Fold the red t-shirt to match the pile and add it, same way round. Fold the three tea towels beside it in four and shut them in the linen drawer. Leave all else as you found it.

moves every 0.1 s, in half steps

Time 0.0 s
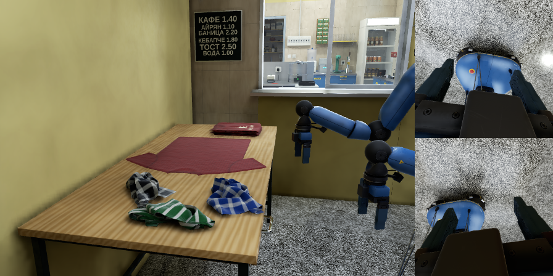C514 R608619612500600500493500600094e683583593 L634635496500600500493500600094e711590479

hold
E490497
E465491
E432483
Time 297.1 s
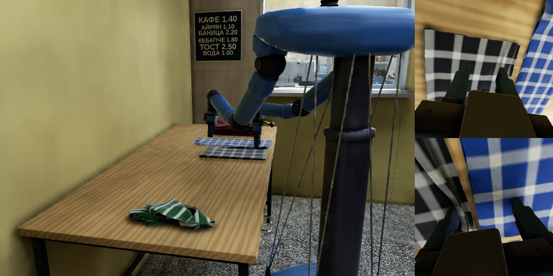C514 R576637735500600504523496597088e621567668 L506613713491597521524481595044e540576628

R505498515
R504498517
R504498517
R503498514
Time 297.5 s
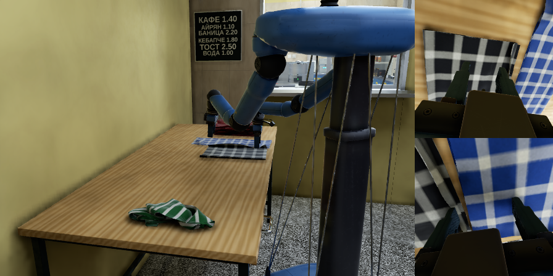C514 R577637738500600504523496597088e621563671 L506613713491597521524481595044e540576628

R504496512
R503490508
R504480506
R507468505
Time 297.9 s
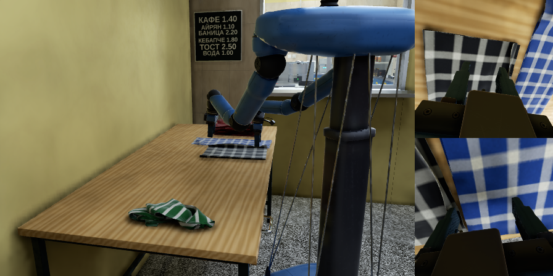C514 R577635740500600504523496597088e621561672 L506613713491597521524481595044e540576628

R507460503
R506466502
R504480500
R503490499
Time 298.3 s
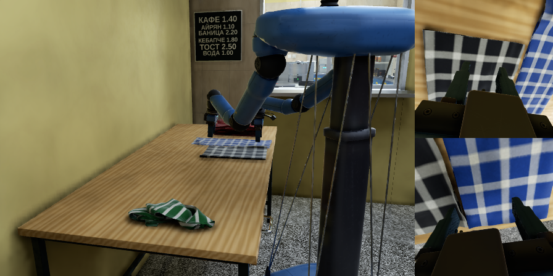C514 R578628741500600505523495597088e622563672 L506613712491597521524481595044e540576628

hold
hold
R500498500 L500498500
R500488500e497486501 L500488500e499490502
R500472500e497470501 L501472498e499474502
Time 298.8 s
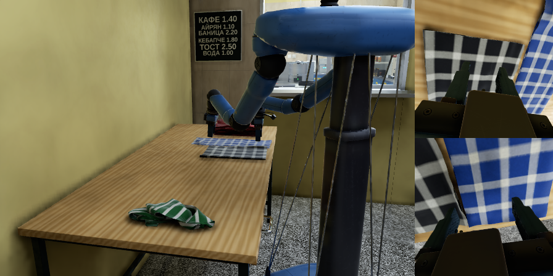C514 R579626741501600504523496597088e622562672 L506612713491597521524481595044e540575628

R501458498e497458501 L501460498e500460500
R501456498e499454502 L501456498e500456500
R501462498e499460502 L501462498e499460502
R501476498e499474502 L500474500e499474502
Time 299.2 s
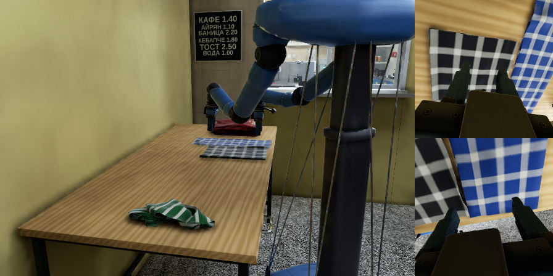C514 R579617741500600505523496597088e622553672 L506603712491597521524481595044e540566628

R500492500
hold
hold
hold
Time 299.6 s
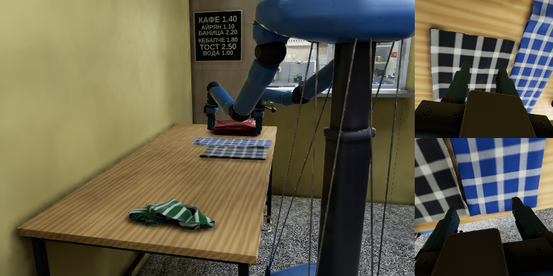C514 R578616741500600504523496597088e622552672 L506602713491597521524481595044e540565628

R501498498
R504496495500500500460 L500498494
R512496487500498500500 L499500482499502502500
R521492476504498502500 L495500465498506504500
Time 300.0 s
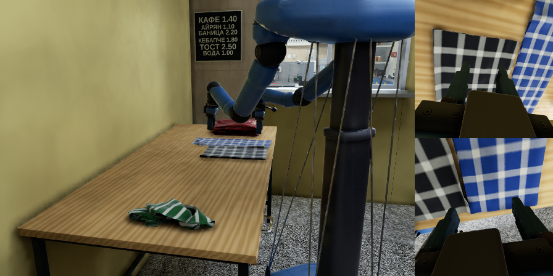C514 R580616739500600505523495597088e623554670 L506602710491597521526482595044e540566627

R535488460507498503500 L489500442498510504500
R547482448507496505500 L488500422498514506500
R554478440507496505500 L488500413498516506500
R558478437509496506500 L485500410498514506500
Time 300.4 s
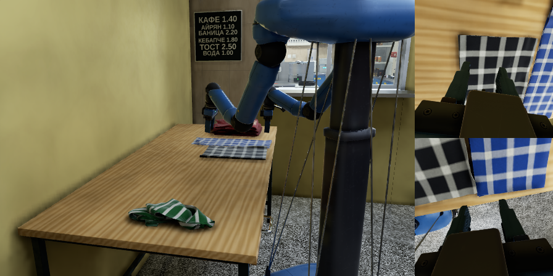C514 R590612728496599511521490597048e633570658 L503602693489597521536484592044e541574616

R558482437509496506500 L485502410497514507500
R557482439509496506500 L485502410497516507500
R557480439509496506500 L485502410497516507500
R557480439509496506500 L485502410497516507500
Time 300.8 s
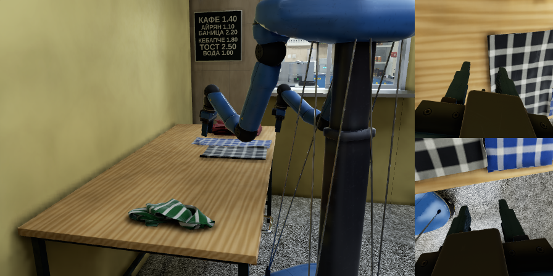C514 R603607714491598518518484597048e644582642 L500602673486597521548488587044e544582602

R554480440507496503500 L486502412497514507500
R550482447507496503500 L487500421498512506500
R535488462 L490500444497510503500
R520494478502498501500 L496502468497506503500
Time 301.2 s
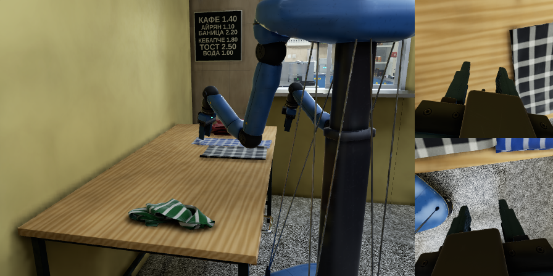C514 R612604704488597523516479596048e652587630 L497602658484597521556491583044e547586591

R509498493 L498502488
hold
hold
L500500500
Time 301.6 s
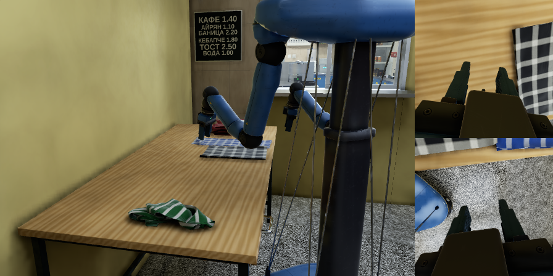C514 R613604704488597523516479597048e652587629 L497603657484597520556492582044e548586590

B500500501
B498502506
B495506516
B493511526
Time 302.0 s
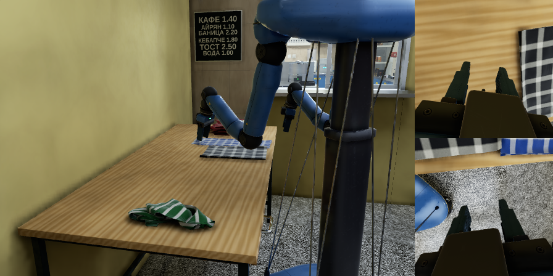C514 R608604702487597522513480597048e650587629 L494603652483597520553492584044e547586587

B490514535
B487517544
R497498496 B485520553
B483523559
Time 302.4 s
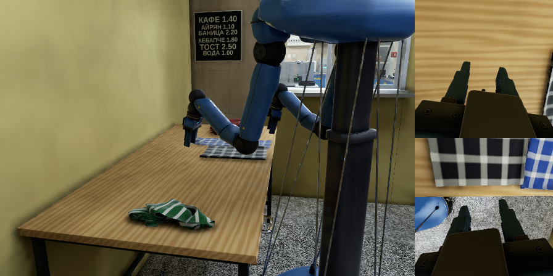C514 R584604690484597520498479598048e638587624 L478603624481597517540492591044e541586569

B481525565
B479526570
B478527575
B477528577
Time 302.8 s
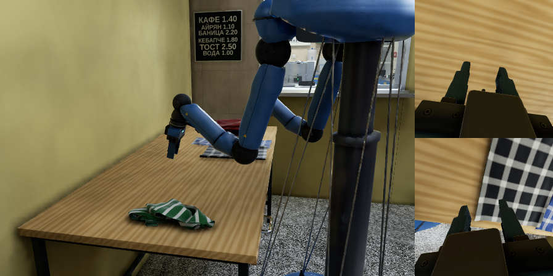C514 R551604666480597516477479595048e619587614 L463603578477597513519492598044e536586540

B476530579
B476530578
L502498499 B477529577
B478527575
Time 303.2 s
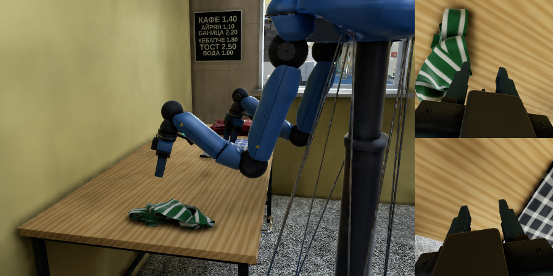C514 R524604631477597511455479587048e602587598 L458603525475597507496492600044e539586505

B479526572
B481525567
B483523561
B485520554
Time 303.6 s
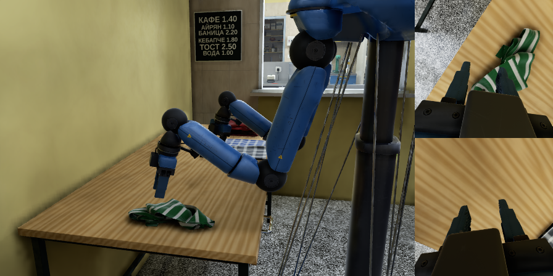C514 R507604599475597506438479576048e590587581 L465603481474597502476492597044e548586477

B487518546
B489515537
B492511528
B495507519
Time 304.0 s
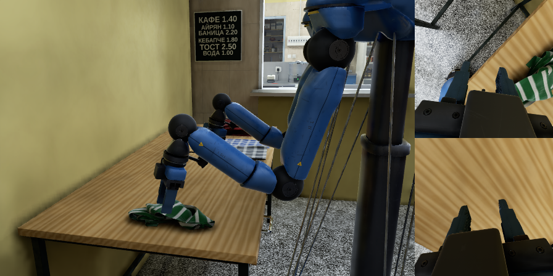C514 R501604580475597504431479569048e585587570 L471603459474597499466491594044e555586462

R501502504498500500500 L499498504500500500500 B498503509
hold
hold
L500500502
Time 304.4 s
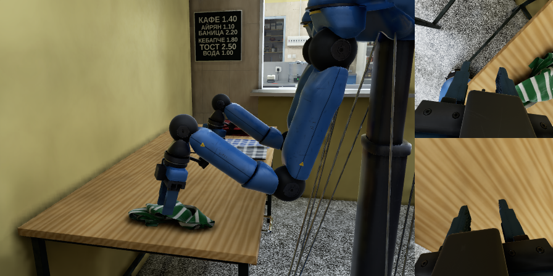C514 R501604580474597503430480569048e585587569 L472603458474597499465492593044e556586460

hold
hold
hold
hold
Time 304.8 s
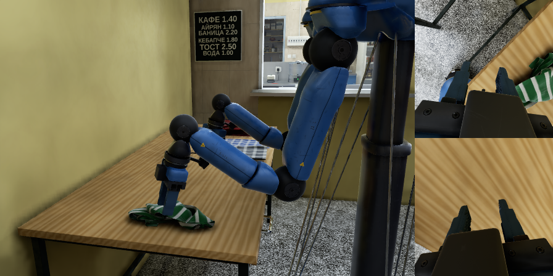C514 R501604579474597503430479569048e585587569 L472603458474597499465491593044e556586460

hold
hold
B500503506
B500509521
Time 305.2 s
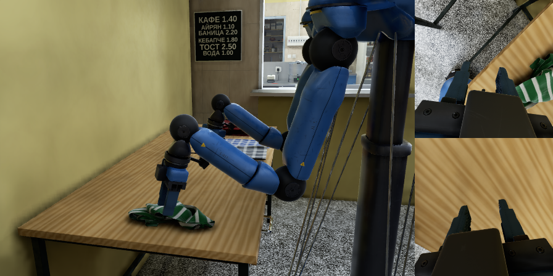C514 R500604578474597502429480568048e584587568 L473603456474597498464492593044e557586460

B499517538
B498524552
B498528560
B498528562
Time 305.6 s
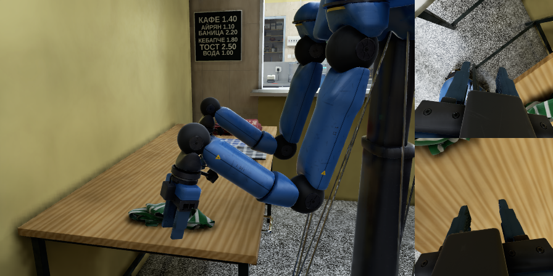C514 R488604547474597498419480555048e575587554 L482603422475597494449492585044e563586443

B498526558
B498521549
B499515535
B499507517
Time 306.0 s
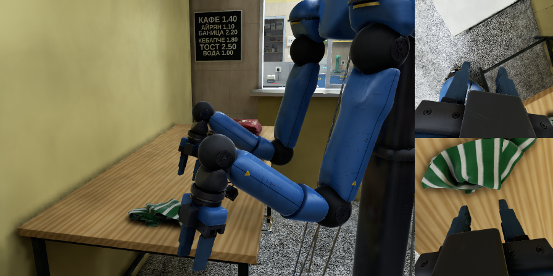C514 R484604521475597495413479544048e567587538 L493603396475597492438491578044e572586426

hold
hold
hold
hold
